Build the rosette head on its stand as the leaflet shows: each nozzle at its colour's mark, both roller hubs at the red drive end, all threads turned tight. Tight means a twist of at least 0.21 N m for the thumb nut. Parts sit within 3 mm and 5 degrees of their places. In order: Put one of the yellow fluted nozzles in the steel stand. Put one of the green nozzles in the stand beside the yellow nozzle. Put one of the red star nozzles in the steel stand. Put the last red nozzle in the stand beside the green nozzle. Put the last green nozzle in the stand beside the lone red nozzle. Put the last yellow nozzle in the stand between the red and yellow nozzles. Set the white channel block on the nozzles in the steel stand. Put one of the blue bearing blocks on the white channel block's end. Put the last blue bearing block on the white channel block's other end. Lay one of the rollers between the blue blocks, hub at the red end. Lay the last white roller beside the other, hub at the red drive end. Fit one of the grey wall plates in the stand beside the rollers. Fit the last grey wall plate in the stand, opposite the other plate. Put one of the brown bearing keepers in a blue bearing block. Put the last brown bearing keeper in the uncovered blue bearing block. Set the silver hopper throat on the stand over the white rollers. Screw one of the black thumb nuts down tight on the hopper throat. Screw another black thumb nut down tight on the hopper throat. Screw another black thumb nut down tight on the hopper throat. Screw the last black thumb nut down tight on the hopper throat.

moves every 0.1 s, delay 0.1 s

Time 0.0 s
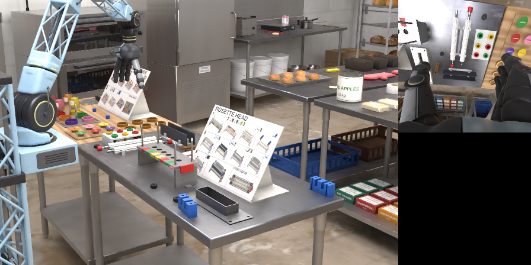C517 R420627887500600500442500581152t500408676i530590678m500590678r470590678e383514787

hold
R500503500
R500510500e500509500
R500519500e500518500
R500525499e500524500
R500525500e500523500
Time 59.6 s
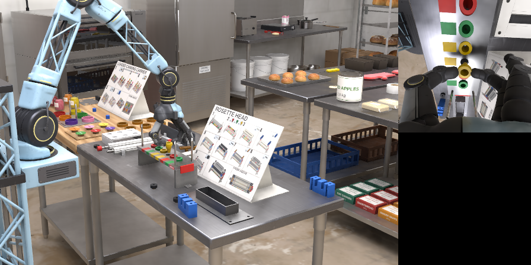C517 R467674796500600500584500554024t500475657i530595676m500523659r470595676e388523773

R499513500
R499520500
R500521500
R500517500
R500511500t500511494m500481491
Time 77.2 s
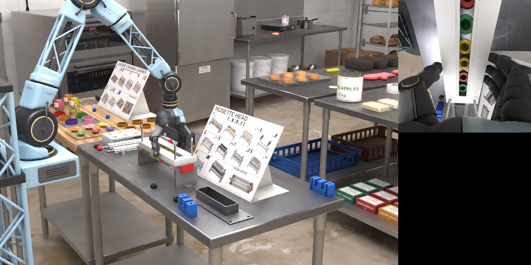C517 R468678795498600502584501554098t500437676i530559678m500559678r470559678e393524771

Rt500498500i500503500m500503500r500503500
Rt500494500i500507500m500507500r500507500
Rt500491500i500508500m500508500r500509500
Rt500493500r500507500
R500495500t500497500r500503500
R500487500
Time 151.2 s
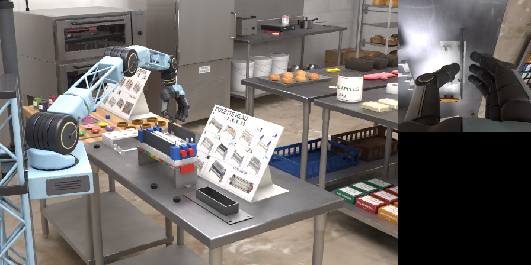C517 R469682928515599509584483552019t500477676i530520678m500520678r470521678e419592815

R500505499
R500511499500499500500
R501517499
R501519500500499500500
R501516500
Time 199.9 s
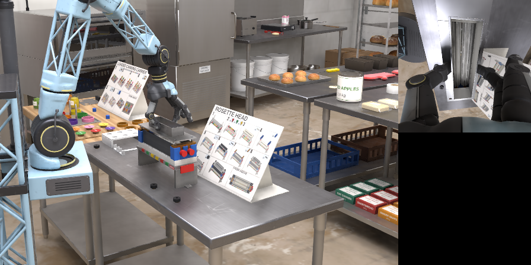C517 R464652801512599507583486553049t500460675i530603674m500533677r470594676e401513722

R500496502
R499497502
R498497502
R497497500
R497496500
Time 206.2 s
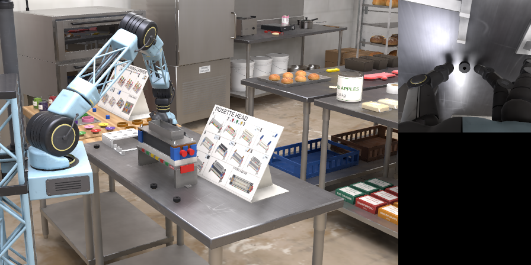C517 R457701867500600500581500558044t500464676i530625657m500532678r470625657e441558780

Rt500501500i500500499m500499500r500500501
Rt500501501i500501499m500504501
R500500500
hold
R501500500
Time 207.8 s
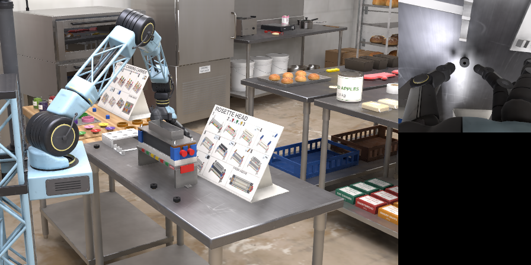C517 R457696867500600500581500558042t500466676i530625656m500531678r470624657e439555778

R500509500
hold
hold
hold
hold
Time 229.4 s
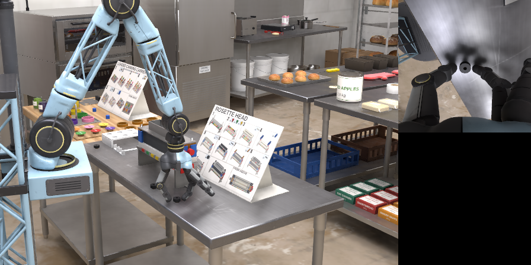C517 R476701729500600500598500519028t500473676i530625657m500525678r470625657e434525714

Rt500506498i500495505m500492498r500497502
Rt500508497i500493506m500487495r500493506
Rt500510497i500493506m500486495r500492507
R500494500i500492506r500492506
R500484500i500492506m500487496r500492506
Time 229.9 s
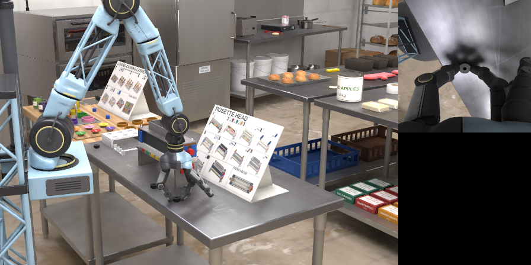C517 R476701729500600500598500519021t500477675i530618662m500521677r470618662e434525714

R499468502i500492506r500492506
R498452505i500492505r500492505
R495441511i500492505m500486495r500492505
R492436519i500492505r500495503
R489437528i500492505r500494503
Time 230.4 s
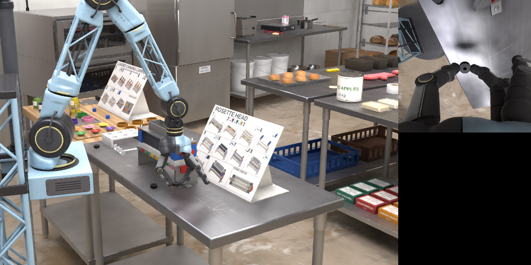C517 R475680732501600500598499518021t500477675i530606671m500522678r470606671e409514711

R485440537
R481445544500496501500
R479450550501489501500i500499500r500495502
R478456554501483501500
R477462557500479501500r500495502
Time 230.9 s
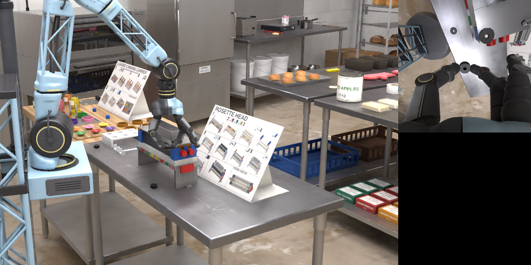C517 R467652752501600500596499527021t500477675i530599675m500522677r470599674e384510712

R475467559500476501500i500498501r500496502
R474471561500474502500
R474476562501473502500
R474481563501472501500
R473486564501472501500
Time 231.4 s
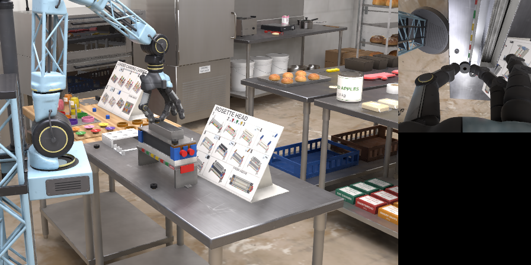C517 R455637782500600500576500565021t500477675i530598676m500522678r470594676e382510714

R472491565501472501500
R473500565501473501500
R473510564501475500500
R476522557501478500500e541511528
R481534544501481500500
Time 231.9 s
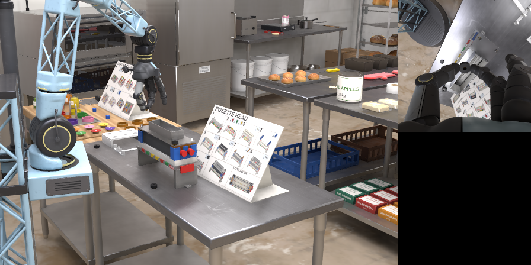C517 R441637814500600499539500592021t500477675i530597676m500522678r470594677e397513725

R490539528501485501500
R494534514501490501500
R498523505501495500500
hold
R500502499
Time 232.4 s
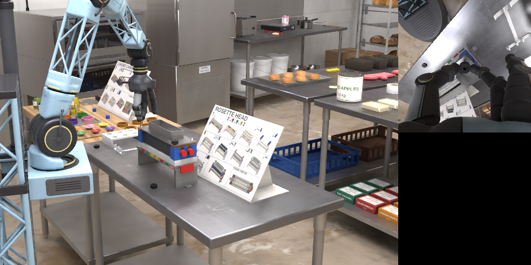C517 R437652824500600499521501598021t500477675i530597676m500522677r470594677e409517733

R500500499501500500500
hold
hold
R500500500
R499502500
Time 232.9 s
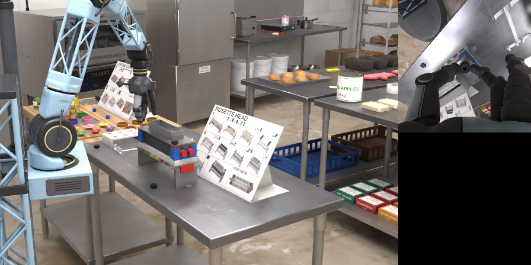C517 R437652824500600500521500598021t500477675i530597676m500522678r470594677e408517733

R499504501
R500505501
R500506500
R500506499
R500506499
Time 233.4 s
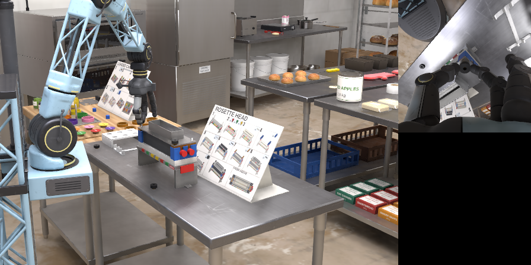C517 R437654824500600500521500598021t500477675i530597676m500522677r470594677e409518734

R500506500
R500506500
R500504500
R500502500
hold
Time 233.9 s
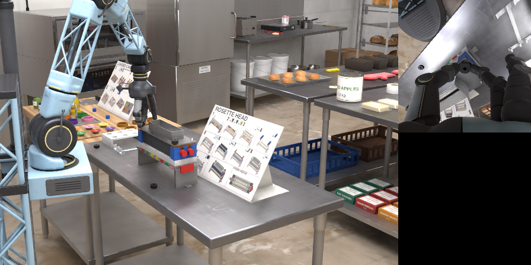C517 R437657824500600500521500598020t500477675i530597676m500521677r470594677e411518735

hold
R500500500500515500500
R501499500500531500500t500515495i500501499m500477491r500504498
R501499500500540500500t500523490m500465483
R501499500500537500500t500519492m500471487r500502499
R500499500500524500500t500506498i500500501m500491497r500498501
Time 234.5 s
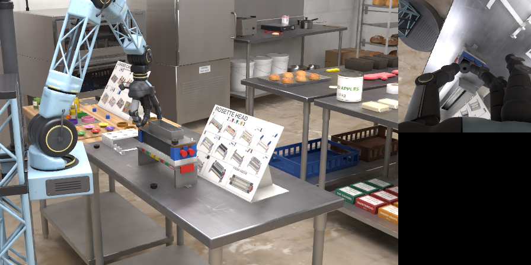C517 R437657825500600500558500582019t500478675i530598675m500520677r470597675e408518736

R499499502500510500500t500499500i500499501m500501500
R494500506i500499501m500502500
R488500510t500499500
R481500504m500502500
R483500492t500498500i500503498m500502500r500503499
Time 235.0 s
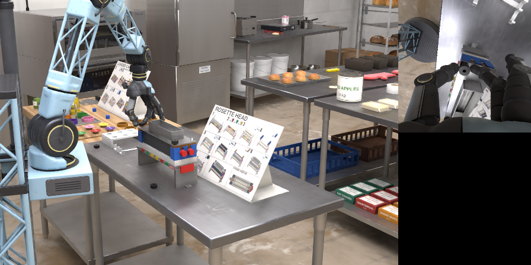C517 R434657827500600500569500572023t500475676i530597676m500522677r470595676e406518738

R503500476t500497500i500514492r500516491
R526500470i500515491m500501500r500517491
R541501486i500515491r500516490
R535501510i500509493m500487498r500509494
R505500536i500508494m500495499r500507494
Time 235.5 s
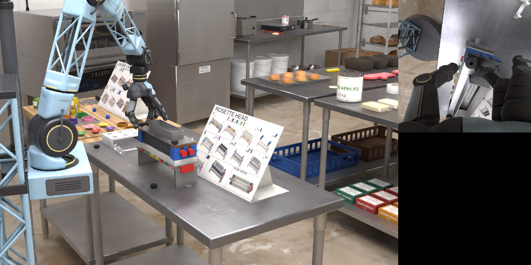C517 R442656820500600501569500572031t500473676i530613667m500527678r470612667e408518736

R475501537i500507494m500499500r500508494
R459499515i500506495r500507495
R465501491t500512498
R496501466i500503498r500502498
R525498461t500502499i500502498r500502498
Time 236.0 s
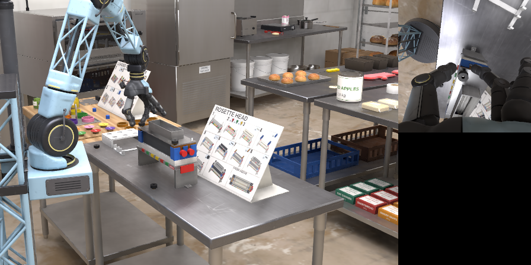C517 R431657826500600500569500573030t500471676i530622660m500525678r470622660e404517736

R540500486i500502498m500496499
R534501513m500486497r500505496
R505500535t500499500m500495499
R476501536m500499500r500503497
R460499515t500504500
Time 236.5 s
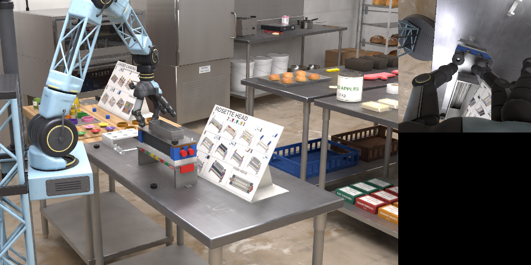C517 R442657826499600499569502573038t500463677i530624657m500525678r470624657e410519740

R466501490t500512498
R496501465t500507499
R524499461t500503500i500501500
R539501486t500501500
R533501513t500499500m500486497
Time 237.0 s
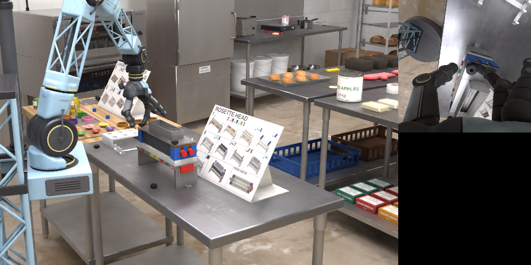C517 R438657819500600501569499573036t500473676i530625657m500533680r470624657e405517734

R505500535m500495499
R477501536m500499500
R460499515t500504499
R465501490t500512498
R495500465
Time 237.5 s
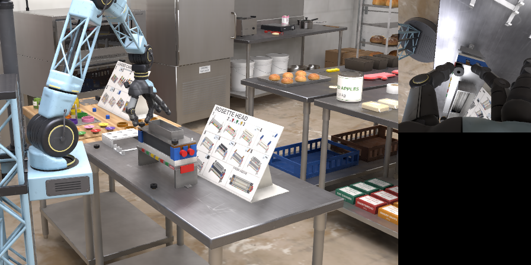C517 R433657829500600500569501573033t500469676i530625657m500525678r470625657e405518739

R524498462t500502500
R540500486e516502495
R534501513m500486497
R505500535
R475501537m500499500
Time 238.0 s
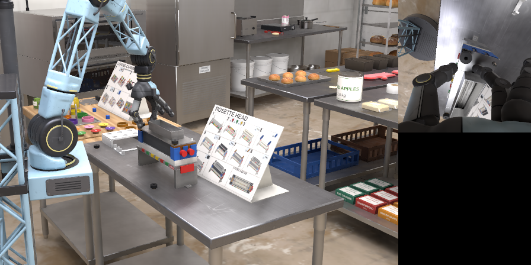C517 R443657821499600501569500572031t500472676i530625657m500527678r470625657e409518736

R459499515
R465501490t500512498
R496501465
R523498461t500502500
R532501480
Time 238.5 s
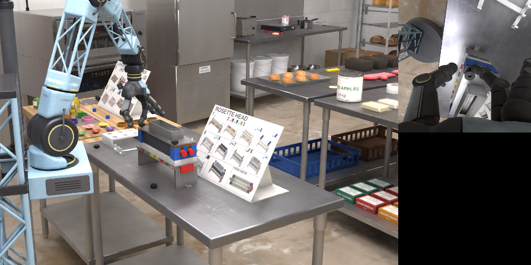C517 R433656822500600501568499573041t500472676i530625657m500537681r470625657e404516734

R522501500m500485497
R509499510m500494498
R503500507m500498499
Rm500501500
hold
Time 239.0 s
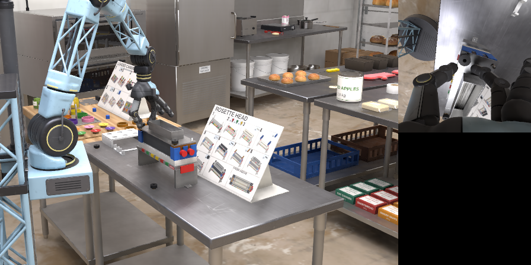C517 R441657821500600500569500572028t500472676i530625657m500524678r470625657e407517735

hold
R507500506
R511500513
R496500525
R473501529
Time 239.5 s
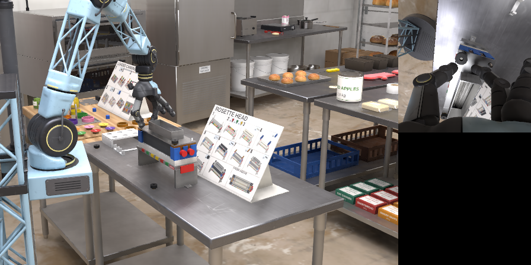C517 R444657824500600500569500572031t500471677i530625657m500525678r470625657e410519738

R459500515501500499500t500505498
R466501491t500512497
R496500464t500506498
R524498461t500502500
R539501486
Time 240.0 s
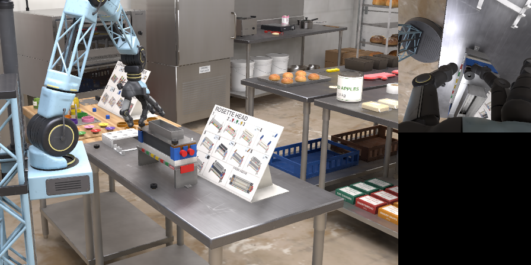C517 R433656822501600501568499573041t500473675i530625657m500537680r470625657e404516734

R534501513t500499500m500486497
R505499535
R476501536m500498500
R459500515
R466502490t500512498m500501500
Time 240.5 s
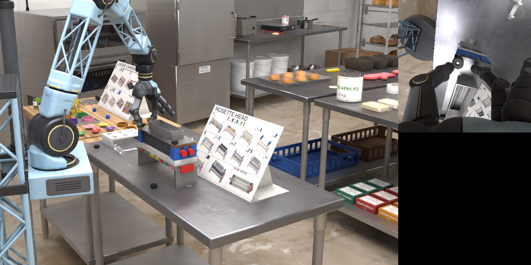C517 R437656829500600500569500573036t500465677i530625657m500525678r470625657e408519741

R496500465t500506499m500501500
R524498461t500502500
R539500486m500495499
R534501513m500486497
R505500535m500494499
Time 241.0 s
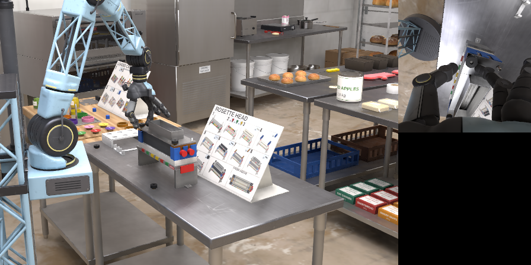C517 R441657820500600501569499572032t500472676i530625657m500528679r470625657e408517736

R476501536m500498500
R459499515
R465502491t500512498m500501500
R495501465t500506499
R524498461t500502500
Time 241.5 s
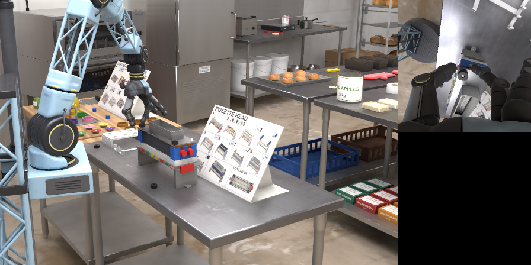C517 R432657828500600499569500573031t500471676i530625657m500525678r470625657e405518739

R540500486
R534501513m500485497
R504500535m500494499
R475501536m500499500
R460500515t500504499
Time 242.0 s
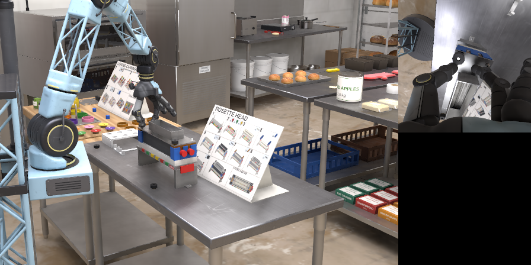C517 R442657826499600499569501573037t500464677i530625657m500524678r470625657e409519740

R466502490t500511497
R496500465t500506498
R524497461t500502499
R540500486
R535502512t500499501m500485497e525510511
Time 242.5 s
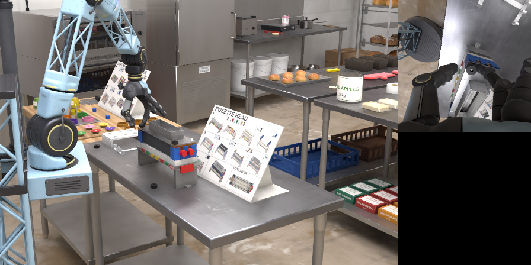C517 R437657819501600501568499573037t500473675i530625657m500534680r470625657e405516734

R505500535m500494499
R477501537m500499500
R466499520
R471503507502499499500t500509498
R495504488500486500500t500507498
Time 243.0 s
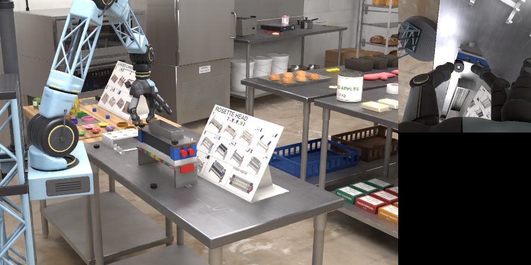C517 R437656829500600500568500573035t500467677i530625657m500525678r470625657e409519741

R511500479501471500500t500503499
R513500486501462500500t500501500
R505501497500463500500t500501500m500498500
R501500500499476500500t500504500m500495500
R501501499
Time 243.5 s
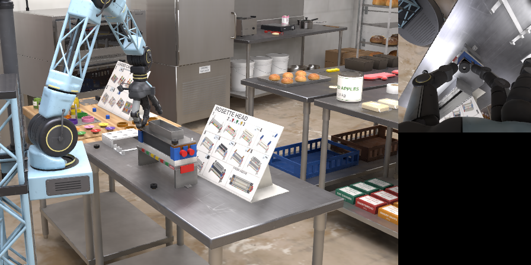C517 R437657825500600500528499596029t500473676i530625657m500525678r470625657e409518736

R500501500500499500500t500504500m500495500
Rt500504501m500500499
Rt500508498i500497502m500486495r500497503
Rt500517493i500493506m500471487r500493506
Rt500524488i500493506m500460479r500493506
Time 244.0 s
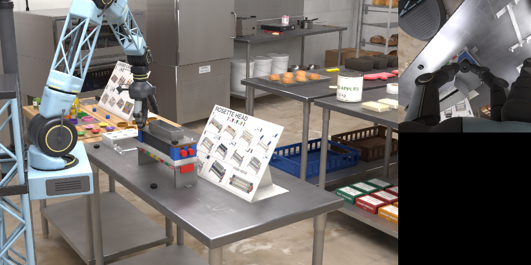C517 R437658824500600500520500598021t500477676i530623658m500521678r470624658e410518736

R500500500500504500500i500492506m500462481r500492506
R500500500500511500500t500524489i500492506m500462481r500492506
R500499500500517501500i500492506m500461480r500492506
R500499500500519500500i500492505r500492505
R500500500500520500500t500524489i500492505r500492505
